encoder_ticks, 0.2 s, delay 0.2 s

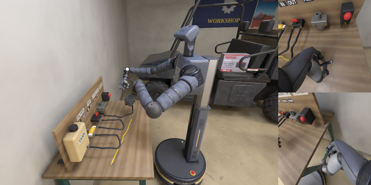R joints 47 44 -38 74 91 -79 22, 566 -233 75, -47 60 -64, 88 24 -42, 10, tips 17 29 107, 17 65 108, 7 44 74, -10 40 66, -21 39 60. L joints 63 35 -75 115 48 -87 110, 487 52 70, -14 -43 -89, -85 -42 33, 0, tips 18 -36 107, 19 -55 109, 6 -46 61, -10 -44 54, -22 -43 50. Torso joints 741. Base. Camera 375 1025 655, 4 -90 -44, -100 -3 -2
2580,2544,1618,2891,3086,1146,2298,10,17,29,107,17,65,108,7,44,74,-10,40,66,-21,39,60,2764,2444,1196,3354,2596,1061,3298,0,18,-36,107,19,-55,109,6,-46,61,-10,-44,54,-22,-43,50,741,0,0,2048

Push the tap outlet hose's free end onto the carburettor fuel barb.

2581,2544,1618,2892,3086,1145,2300,11,17,29,107,17,66,108,7,44,74,-10,40,66,-21,39,59,2772,2387,1243,3214,2643,984,3471,0,19,-49,99,22,-40,100,6,-46,62,-10,-44,55,-21,-42,51,740,0,0,2048
